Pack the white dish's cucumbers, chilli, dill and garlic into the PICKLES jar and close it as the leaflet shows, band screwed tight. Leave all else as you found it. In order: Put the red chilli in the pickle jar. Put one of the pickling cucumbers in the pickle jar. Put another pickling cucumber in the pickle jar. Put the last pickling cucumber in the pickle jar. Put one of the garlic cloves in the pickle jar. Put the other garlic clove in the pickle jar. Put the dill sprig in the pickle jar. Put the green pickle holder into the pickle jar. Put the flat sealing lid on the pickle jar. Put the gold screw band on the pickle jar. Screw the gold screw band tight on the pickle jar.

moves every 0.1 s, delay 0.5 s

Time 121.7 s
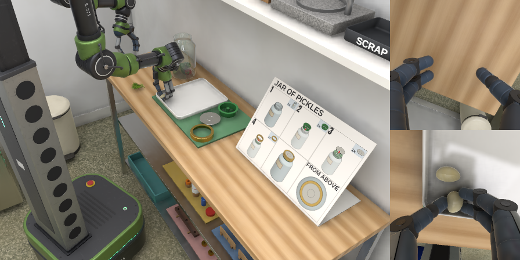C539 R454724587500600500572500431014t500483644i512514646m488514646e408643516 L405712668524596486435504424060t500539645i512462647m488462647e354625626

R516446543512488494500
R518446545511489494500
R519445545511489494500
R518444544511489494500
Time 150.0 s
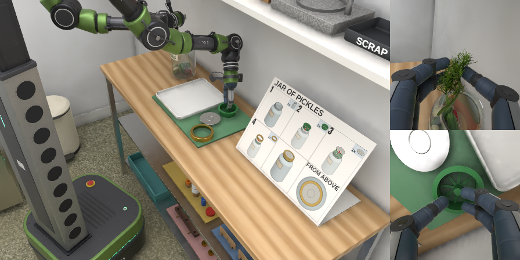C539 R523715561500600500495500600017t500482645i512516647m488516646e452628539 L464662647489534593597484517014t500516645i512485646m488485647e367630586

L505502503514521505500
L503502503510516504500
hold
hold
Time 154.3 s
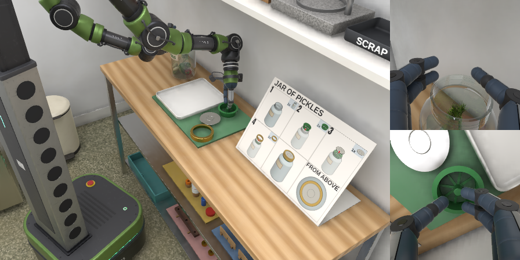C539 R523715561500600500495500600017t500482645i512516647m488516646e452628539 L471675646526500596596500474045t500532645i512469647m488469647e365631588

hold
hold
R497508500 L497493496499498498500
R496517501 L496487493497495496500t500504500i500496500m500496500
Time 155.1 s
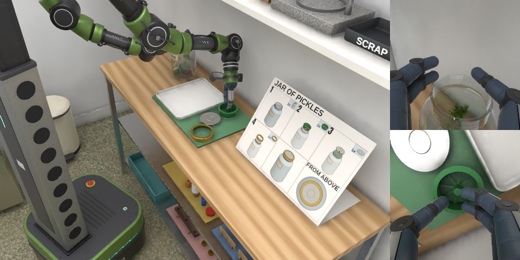C539 R523715561500600500495500600017t500482645i512516647m488516646e452628539 L471675646526500596596500474045t500532645i512469647m488469647e365631588

Rt500505500i500495500m500495500 L488493510486486483500t500524500i500478500m500478500
Rt500505500i500495500m500495500 L486495513485487483500i500486500m500486500
Rt500505500i500494500m500495500 L486496516484489482500t500509499i500491499m500492499
Rt500501499i500498499m500499499 L485498518484490482500
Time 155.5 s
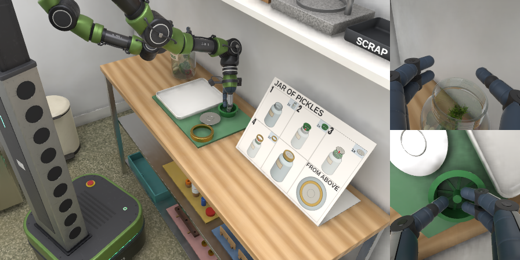C539 R523720561500600500495500600016t500483645i512516647m488516646e454626541 L470672645519503598598492481066t500542646i512460647m488459647e365631586

Rt500504497i500496498m500497498 L486501520484492482500t500501500
Rt500508496i500494497m500494497 L486504521483493482500
Rt500509496i500494497 L486506521483494481500m500499500
L485507521482495481500
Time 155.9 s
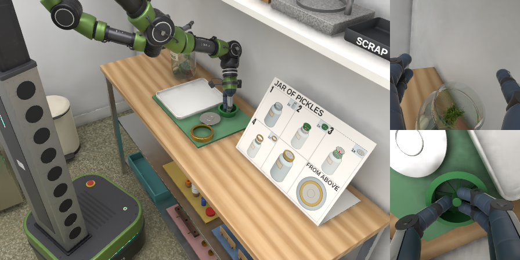C539 R523722561500600500495500600006t500488645i512511647m488511647e455625542 L467670646507514599597476497120t500570646i512432647m488432647e367630586

Ri500494497 L485508520482496481500
L484509520482497481500
L485510518483497481500
L484511517483497481500
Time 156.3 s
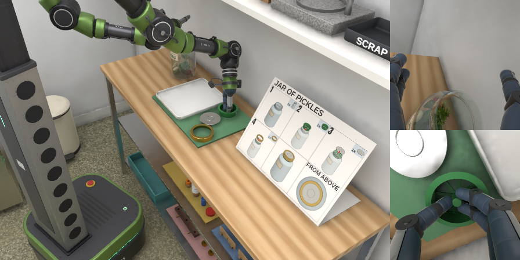C539 R523722561500600500495500600003t500489645i512509647m488510646e455625542 L462670653501532595589457514126t500575645i512426647m488427647e365631588

L483511515483498480500
L482512514483498480500
L480512512483498480500
L479512511484498480500
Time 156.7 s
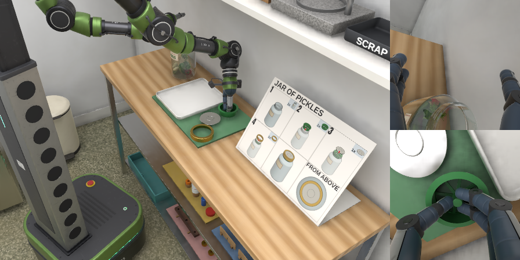C539 R523722561500600500495500600002t500490645i512509646m488510646e455625542 L458674659505550587577443528126t500575646i512426647m488426647e359634590

L478512509484498480500
L477512508484498479500
L476511506485498479500
L475510505485498479500
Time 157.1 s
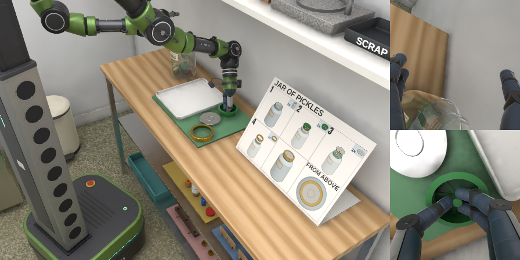C539 R523722561500600500495500600002t500490645i512509646m488510646e455625542 L454678664515563576563435541126t500575646i512426647m488426647e352637591

L474509505485498479500
L474509505485498479500
L476508506485498478500
L478507506486498480500
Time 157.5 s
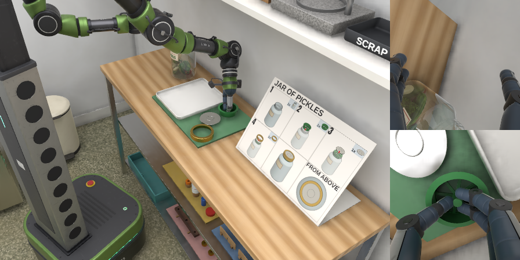C539 R523722561500600500495500600002t500490645i512509646m488510646e456625542 L448682667528571565547431555126t500575646i512426647m488426647e344639591

L484504505490499485500
hold
hold
L498500500
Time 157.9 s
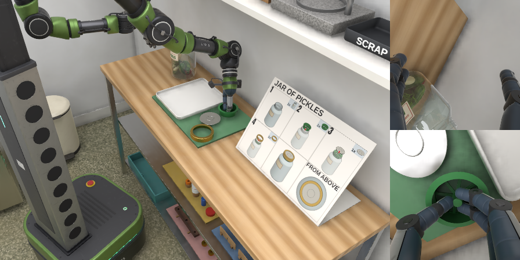C539 R523722561500600500495500600002t500490645i512509646m488510646e456624542 L441685668544572554530432567126t500575646i512426647m488426647e334642589

hold
hold
hold
hold
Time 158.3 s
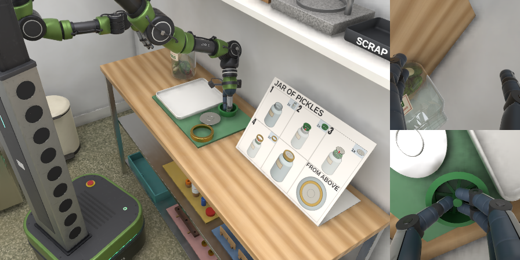C539 R523722561500600500495500600002t500490645i512509646m488510646e456624542 L436687670556569546517436575126t500575646i512426647m488426647e328642587

R498498500
R497498500 L500500500
hold
hold
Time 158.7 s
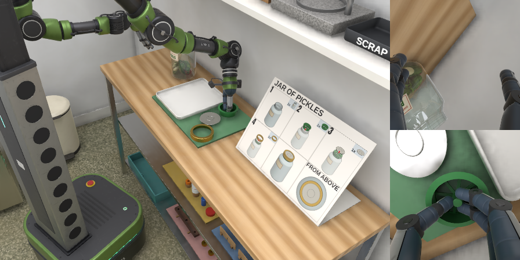C539 R523722561500600500495500600002t500490645i512509646m488510646e456624542 L435687670556569546516436575126t500575646i512426647m488426647e328642587

hold
hold
hold
R499488500
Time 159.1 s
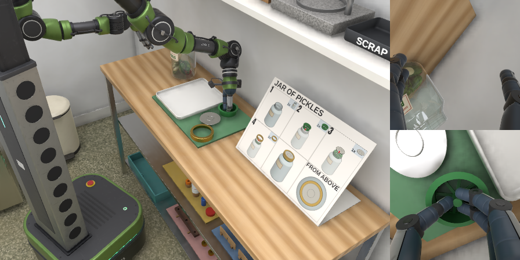C539 R523722561500600500495500600002t500490645i512509646m488510646e455625542 L435687670556569546516436575126t500575646i512426647m488426647e328642587

R498478501500499499500
R495465507498494498500
R489459516495487497500
R482456530493482496500
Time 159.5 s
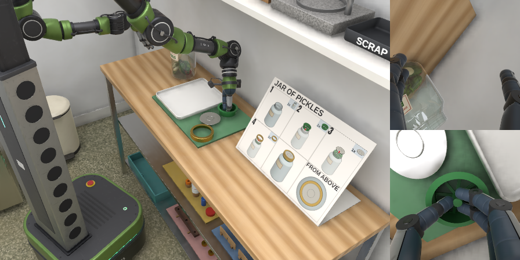C539 R522722561500600500495500600002t500490645i512509646m488510646e455625541 L436688670556569546516436575126t500575646i512426647m488426647e328642588

R475457542492480495500
R470460551492480495500
R468461555492481495500
R467462557492482495500
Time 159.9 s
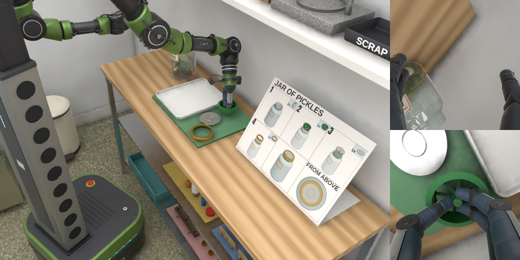C539 R523718561500600500495500600002t500490644i512509646m488510646e451628540 L436688670556569546516436575126t500575646i512426647m488426647e328642588

R467461556492483495500
R467460556493483495500
R467459555493483494500
R468458554493483494500
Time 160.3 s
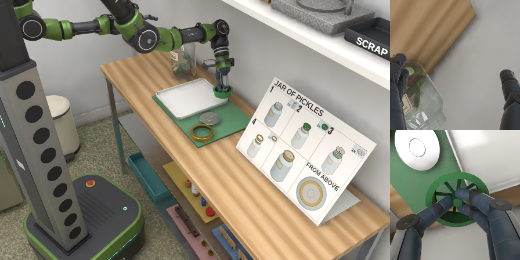C539 R516704572506600493474509596002t500490644i512509646m488510646e441632541 L436688670556569546516436575126t500575646i512426647m488426647e328642588

R468457553493483494500
R468457553493483494500
R467458553493483494500
R466460554494481495500 L499499499
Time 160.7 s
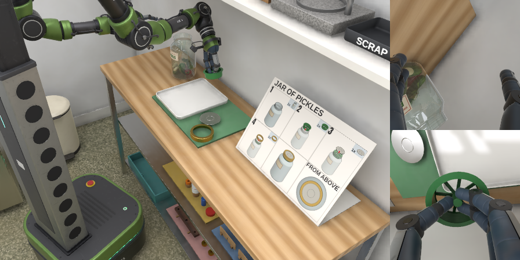C539 R506692590514598486457519588002t500490644i512509646m488510646e435632548 L436688670556569546516436575126t500575646i512426647m488426647e328642588

R465464555495479497500
R466473554496478501500
R468483551498478505500
R472495545501479510500
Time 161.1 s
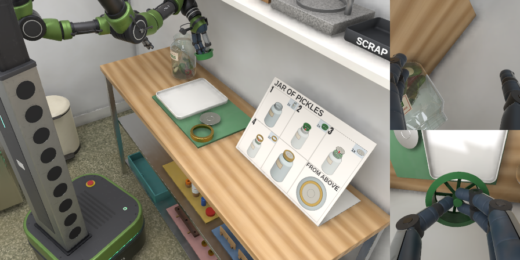C539 R498680605523596482445527579002t500490644i512509646m488510646e430630555 L436688670556569546516436575126t500575646i512426647m488426647e328642588

R477504539504481515500
R481511531506483518500
R485513526508486520500
R489513520509488520500
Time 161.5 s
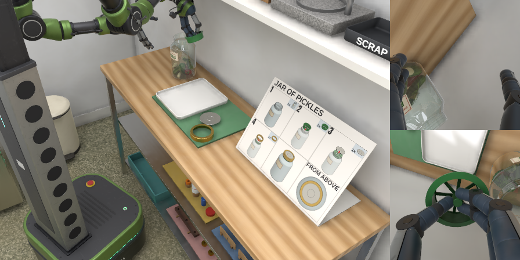C539 R486667624531593482430536561002t500490644i512509646m488510646e425627564 L436688670556569546516436575126t500575646i512426647m488426647e328642587

R492511516508490519500
R495508510506493513500
hold
R498501501502499503500
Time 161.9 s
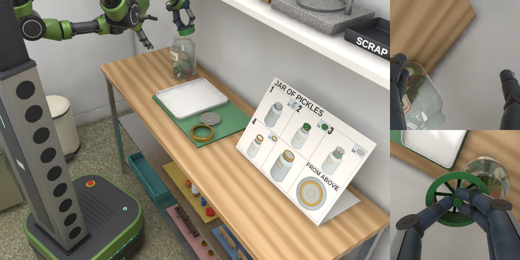C539 R479667636524596488416527547002t500490644i512509646m488510646e424623569 L435688670556569546516436576126t500575646i512426647m488426647e328642587

hold
hold
hold
hold
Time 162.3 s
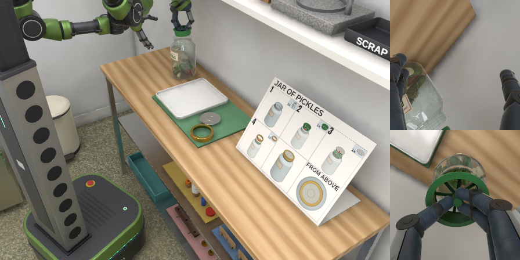C539 R475671643504600498407505536002t500490644i512509646m488510646e427622570 L436688670556569546516436575126t500575646i512426647m488426647e328642587

hold
R500500498
R501500498
hold
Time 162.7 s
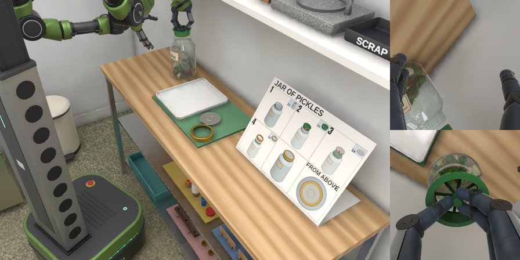C539 R474672644500600500406500535002t500490644i512509646m488510646e427622569 L435688670556569546516436575126t500575646i512426647m488426647e328642587

hold
hold
hold
hold
